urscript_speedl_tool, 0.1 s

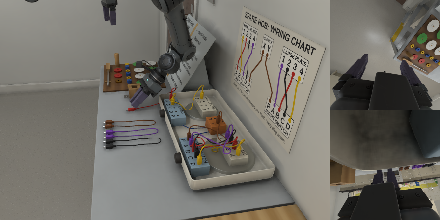R -117 553 921, -66 72 -21, 30 0 -95, 17. L -296 374 1491, 0 100 0, 49 0 -87, 94. Base. Camera 589, 1 54 84, 100 -1 0

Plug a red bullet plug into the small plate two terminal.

speedl(in_tool([0.015, -0.001, 0.046, -0.03, 0.01, -0.05]), a=5) # right
rq_move(210) # right
speedl(in_tool([0.000, 0.000, 0.000, 0.00, 0.00, 0.00]), a=5) # left
rq_move(0) # left
set_base([0.000, 0.000, 0.00])
